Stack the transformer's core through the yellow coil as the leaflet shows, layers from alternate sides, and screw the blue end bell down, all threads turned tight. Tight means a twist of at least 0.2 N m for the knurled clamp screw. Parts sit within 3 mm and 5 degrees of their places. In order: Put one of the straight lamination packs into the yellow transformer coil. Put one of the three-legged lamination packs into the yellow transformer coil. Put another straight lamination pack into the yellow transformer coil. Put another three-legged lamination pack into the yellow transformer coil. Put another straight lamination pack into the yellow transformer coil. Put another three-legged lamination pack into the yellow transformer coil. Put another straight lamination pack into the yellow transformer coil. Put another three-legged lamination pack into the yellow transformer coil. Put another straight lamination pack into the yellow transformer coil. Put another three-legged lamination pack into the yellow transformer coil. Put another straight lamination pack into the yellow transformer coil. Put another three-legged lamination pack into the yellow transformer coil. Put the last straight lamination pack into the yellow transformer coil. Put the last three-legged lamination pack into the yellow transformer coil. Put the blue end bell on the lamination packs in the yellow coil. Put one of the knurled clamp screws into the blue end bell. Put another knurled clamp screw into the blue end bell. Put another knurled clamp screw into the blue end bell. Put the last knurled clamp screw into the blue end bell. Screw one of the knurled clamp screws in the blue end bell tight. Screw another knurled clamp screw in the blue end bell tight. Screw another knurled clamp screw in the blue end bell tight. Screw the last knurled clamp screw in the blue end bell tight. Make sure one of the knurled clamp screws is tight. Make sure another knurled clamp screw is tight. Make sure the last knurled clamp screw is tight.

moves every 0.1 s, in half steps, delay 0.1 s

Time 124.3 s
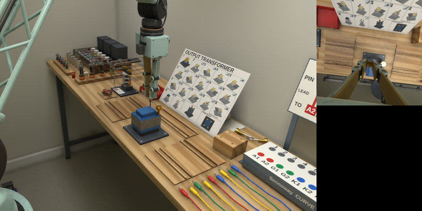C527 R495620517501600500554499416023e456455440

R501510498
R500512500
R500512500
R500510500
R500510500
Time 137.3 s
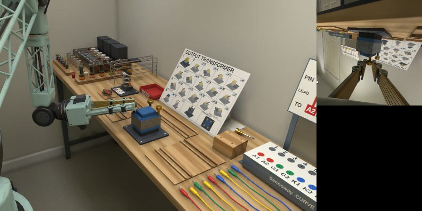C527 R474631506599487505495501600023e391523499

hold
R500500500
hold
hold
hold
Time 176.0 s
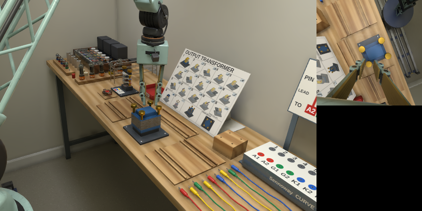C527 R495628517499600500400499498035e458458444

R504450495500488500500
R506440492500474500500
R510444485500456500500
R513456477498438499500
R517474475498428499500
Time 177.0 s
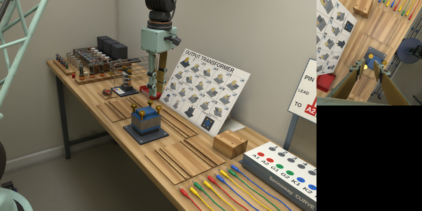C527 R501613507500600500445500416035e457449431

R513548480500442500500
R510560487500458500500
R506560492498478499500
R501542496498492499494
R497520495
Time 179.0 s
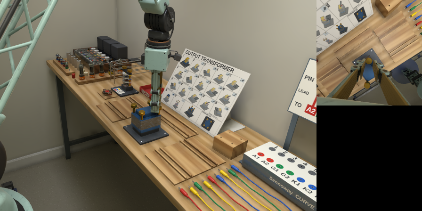C527 R501628503500600500483500401030e462454436

hold
R499500492498502499500
hold
R499500492
R516500490
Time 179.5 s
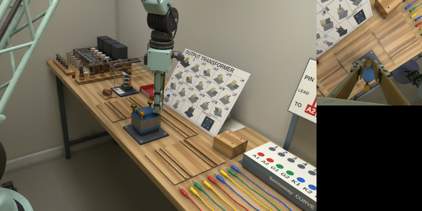C527 R504628503500600501482501402031e463454435

R538500487
R537500496
R518500509
R488500519
R464500517
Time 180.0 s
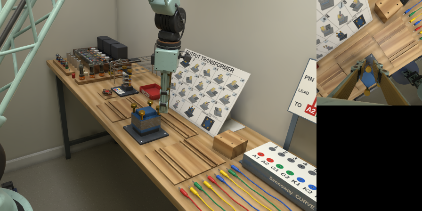C527 R510628502499600500482500402029e467456436

R448500515
R446500514
R460500502
R480500487
R512500479
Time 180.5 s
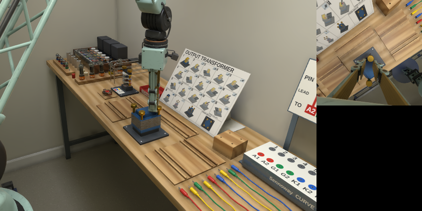C527 R498628505501600499482499402029e460455438

R539498482
R554500486
R555500485
R539500495
R518500509
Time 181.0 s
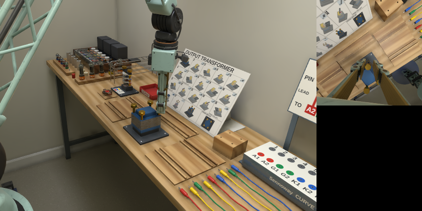C527 R507628502499600501482501402030e465455435

R488500519
R462500519
R449500513
R446500514
R460500502
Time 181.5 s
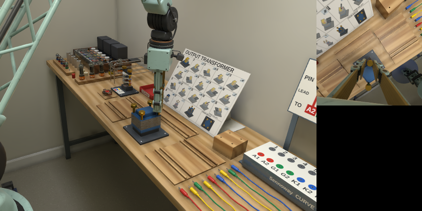C527 R502628505500600499482499402030e463456437

R481498488
R512498479
R539500482
R554502484
R554500484
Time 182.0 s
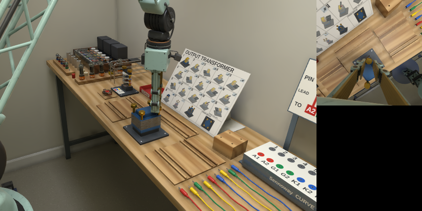C527 R503628503500600501483501402031e462454436

R538500497
R518500509
R489500517
R464500517
R448500515
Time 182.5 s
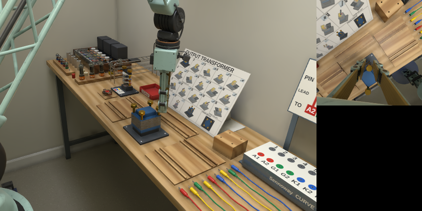C527 R508628503499600499482499402030e466456436

R446500514
R460500502
R481498488
R512498479
R539500482
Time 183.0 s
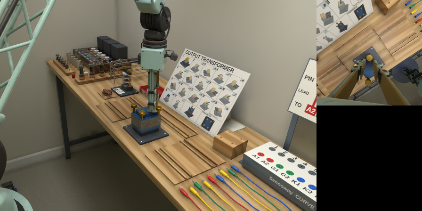C527 R498628503501600500482500402029e460454437

R554502484
R554502484
R539502495
R523502510
R492502517
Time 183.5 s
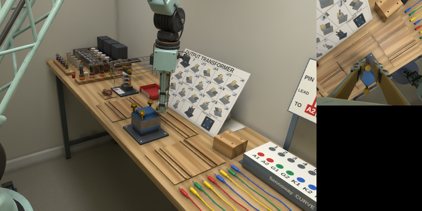C527 R509628502499600500482500402029e466455435

R464502517
R446500514
R443500514
R458500502
R480500487
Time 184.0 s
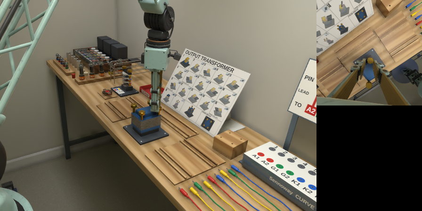C527 R500628505501600499482500402030e461455437

R510502485
R538500494500500503471
R540502501
R524502499
hold
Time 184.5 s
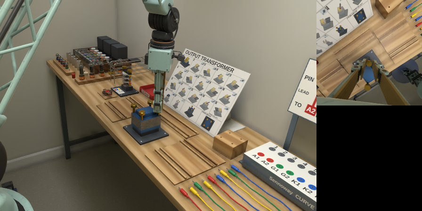C527 R504628503499600500482500402025e463455436

hold
hold
R498498499498502499500
R500498503498526499500
R503498505500558500500
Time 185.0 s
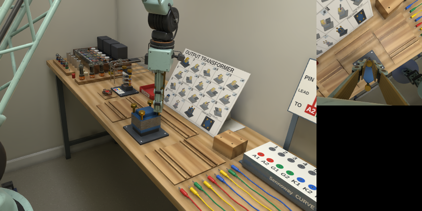C527 R504628503500600500480500402023e464455436

R508498509500576500500
R511498511503580500500
R511498511502580497500
R511498509505580494500
R511498509504582495500
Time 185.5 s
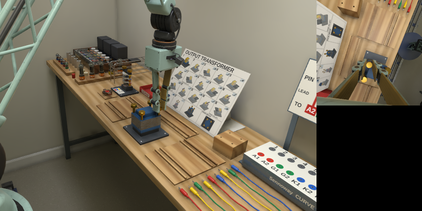C527 R505628503498600497428497431023e465457438

R511496509505582497500
R511498509505582497500
R512496507504578495500
R513496505502554497500
R514496508502524497500
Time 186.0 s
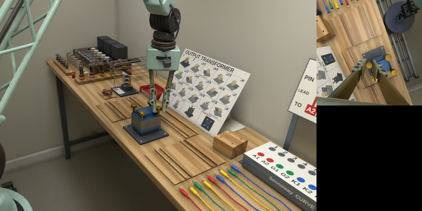C527 R504628502498600499400498500023e465456437

R514496508504508495500
hold
hold
R507496508
R499496507502502494512
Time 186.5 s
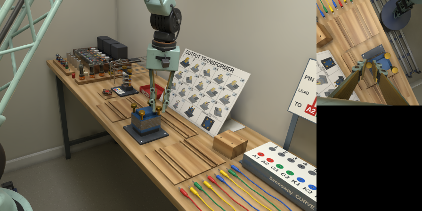C527 R504628502497600499400497505023e465456437

R497496508
hold
hold
hold
R500488500
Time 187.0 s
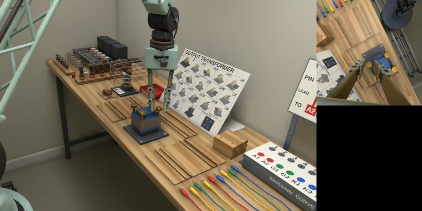C527 R504628503500600500400500506035e464455436

R500474500
R494450501500492500500
R489432501500482500500
R479426501500464500500
R470432502499446502500
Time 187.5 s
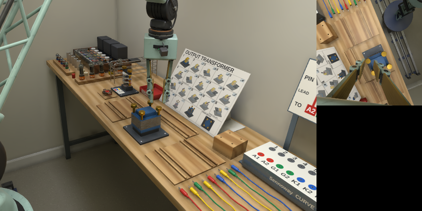C527 R502616503500600500400500496035e460450431

R462450506499432502500
R455466505499422502500
R452484506499418502500
R453496504499418502500
R455510505499418502500
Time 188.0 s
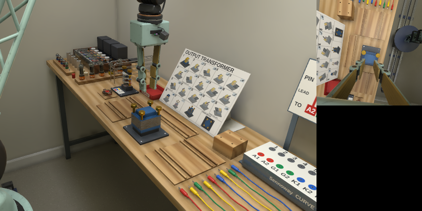C527 R491606505500600500425500434035e451444426

R453520504499420502500
R458538505499424502500
R461554505500432500500
R470568502502448501500
R482576501500466503500
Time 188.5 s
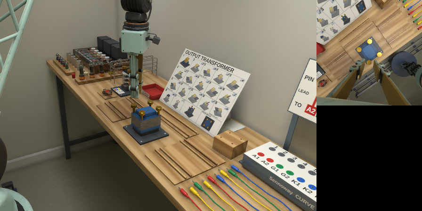C527 R481613506501600499479500402035e446445430

R493564499500484503500
R497546500502494501494
R499520494
R502506491
R517500491500502500500
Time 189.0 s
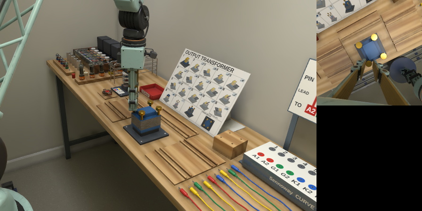C527 R478628505500600500496500400029e449451438

R537500491
R537500501
R517500514
R486498517
R461500510
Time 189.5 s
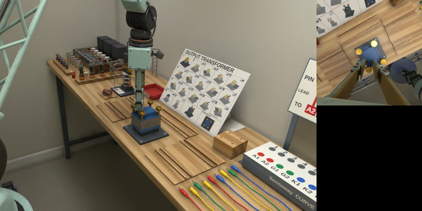C527 R484628507499600500495500400030e453452438

R445500508
R444498507
R461498498
R484498485
R513500480
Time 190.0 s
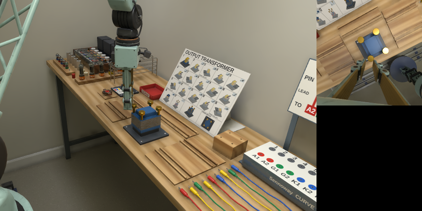C527 R473628506501600499495499400029e446451439

R537500488
R536500493
R519500492
hold
hold
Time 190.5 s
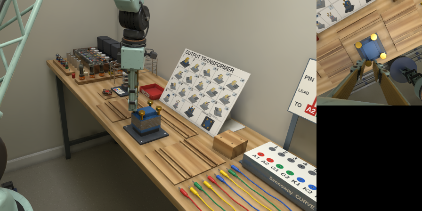C527 R478628505499600501496501400030e449451438

hold
hold
R522500492
R541500494
R535500504
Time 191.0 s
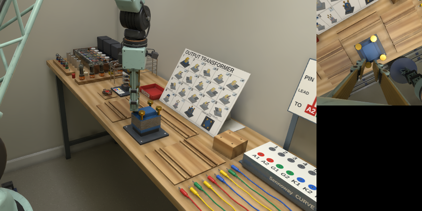C527 R480628505500600501495501400031e450451437

R509500515
R479500517
R458500508
R445500508
R447500506
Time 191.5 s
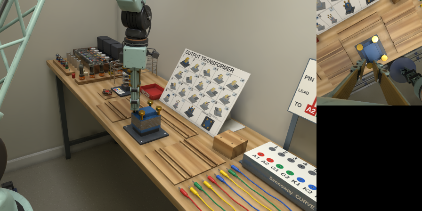C527 R479628507500600499495499400030e450452439

R467498494
R488498483
R519500482
R543500491
R557500492
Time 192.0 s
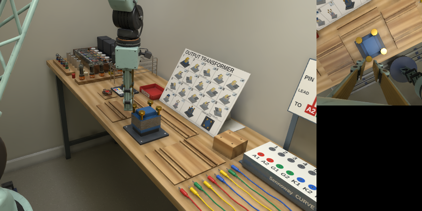C527 R474628505501600500496500400030e446450438

R553500494
R533500503
R512500514
R481500518
R459500511
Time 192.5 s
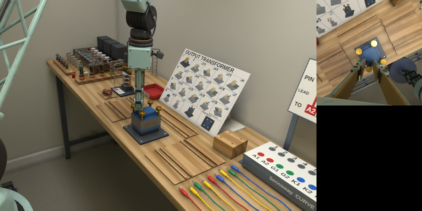C527 R484628507499600500495500400030e453452438

R445500508
R445500505
R464500494
R488498483
R520500480
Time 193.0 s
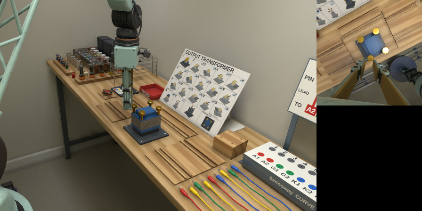C527 R472628506501600499495499400029e445451439

R543500491
R557500492
R555500492
R535500504
R510500516
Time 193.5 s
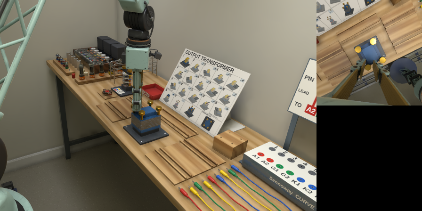C527 R483628505499600500495500400030e452451437

R479500517
R457500509
R445500508
R448500505
R465498493
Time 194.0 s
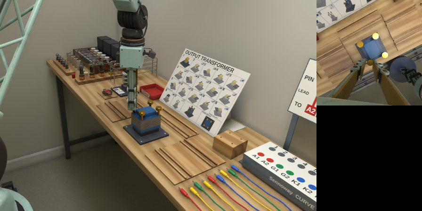C527 R476628507500600499495499400030e448452439

R488498483
R519500482
R543502491
R557502492
R555502492
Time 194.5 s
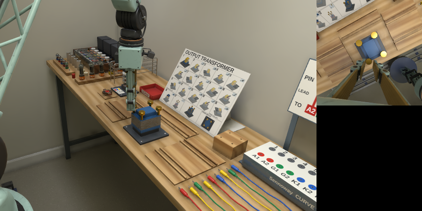C527 R478628505500600501496501400030e448450438

R538502504
R514502514
R484502518
R457500509
R444498507
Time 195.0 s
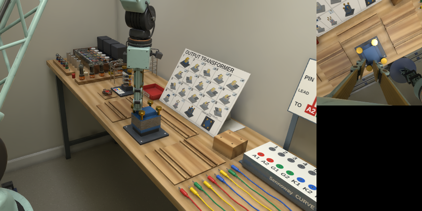C527 R482628506499600499495499400030e452452439

R442500506
R464500494
R487500485
R520500488
R540500501500500503471
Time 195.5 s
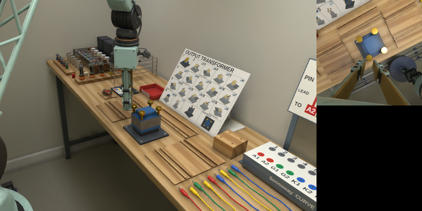C527 R473628505501600500495500400030e445450439

R538500504
R516500502
hold
hold
hold
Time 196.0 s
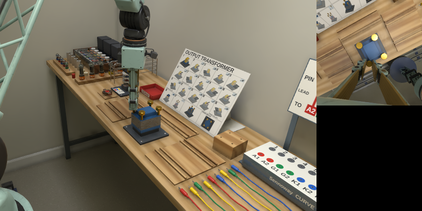C527 R479628506499600500495500400023e449451438

R500500500500506500500
R500500503500532500500
R502498507500562500500
R507498511500578500500
R510498513501580498500
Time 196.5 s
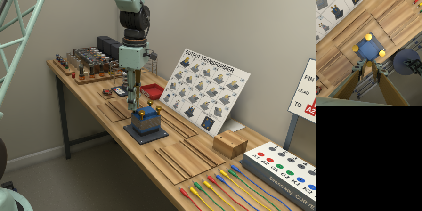C527 R479628506499600498467498406023e449452439

R509496512504580498500
R509496512505580497500
R510496510505580497500
R510496510505582497500
R511496509504582495500
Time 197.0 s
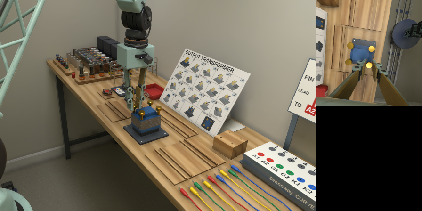C527 R479628505498600498413497451023e450452439

R511496509504576495500
R513496510502548497500
R513496510502520497500
hold
hold
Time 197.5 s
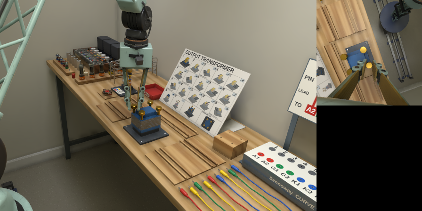C527 R479628505498600498400498492023e451452439

R504496508
R497496508504502495512
R495496506
hold
hold
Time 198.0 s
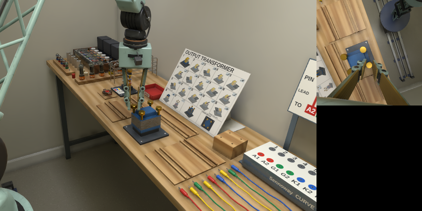C527 R479628505499600499400499493031e450452439

R500496500
R500486500
R500472500501498498500
R502452497500488500500
R506440492500474500500
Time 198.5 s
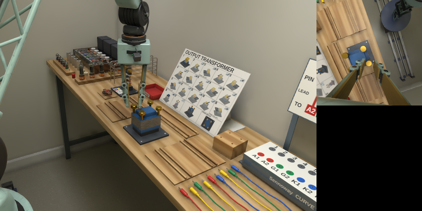C527 R478624506500600500400500491035e448449436

R511442486500456500500
R513456477500438500500
R517474475499428502500
R517486472499424502500
R517498475497422500500
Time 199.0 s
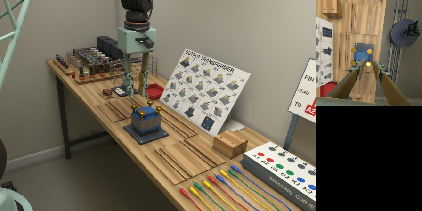C527 R482612501500600501418500443035e446443426

R517506472498420499500
R517522475498424499500
R517534475498430499500
R513550480500442500500
R508560486500458500500
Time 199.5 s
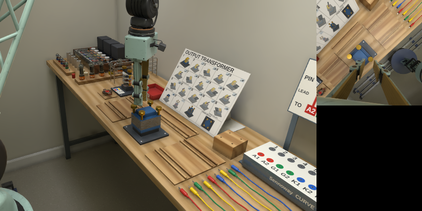C527 R486616494500600500468500405035e450443425

R503554492498478499500
R501538498498492499500
R500518497
R500510500501502498465
hold
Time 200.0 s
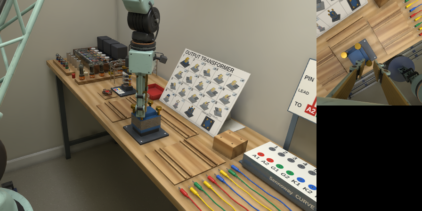C527 R487627492500600499488499401035e454448431

R500502500500500500500
hold
hold
hold
R498500499500502500500
R500500503500526500500
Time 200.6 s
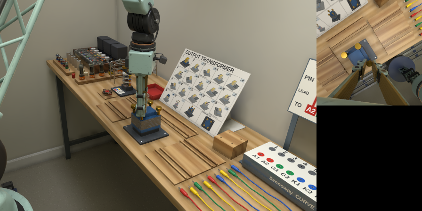C527 R487628493500600500487500401023e454448431

R503500505500558500500
R508500509500576500500
R511500511500580500500
R511500511503580500500
R511500509505582497500
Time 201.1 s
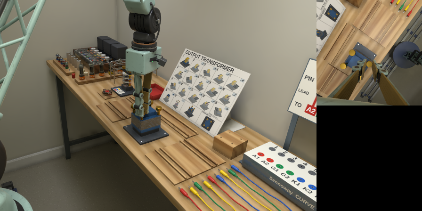C527 R488628493499600498449498414024e455449432

R511500509507582495500
R511500509504580495500
R513500510501556498500
R513502510502524497500
hold
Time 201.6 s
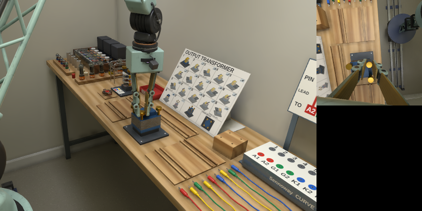C527 R488628492498600498405497469024e456449432

hold
R504502508
R496502505504502495512
R495502503
hold
